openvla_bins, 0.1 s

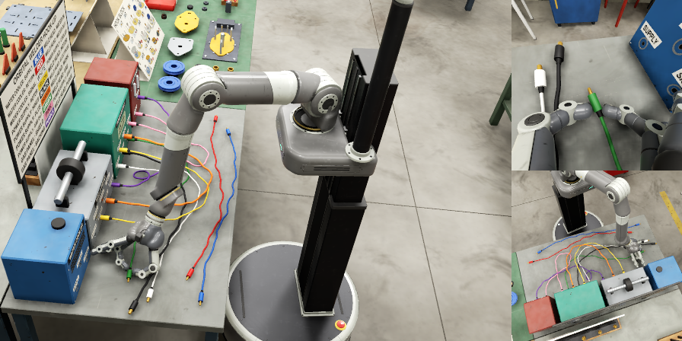R -397 320 1794, -43 90 7, -89 -44 15, 15, tips 0 -19 157, 30 125 157, 0 19 160, -30 121 160. Base. Camera 1490, 9 -73 -67

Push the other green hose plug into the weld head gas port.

128 128 128 128 128 128 20 128 128 128 128 128 128 128 128 128 128 128 128 128 128 128
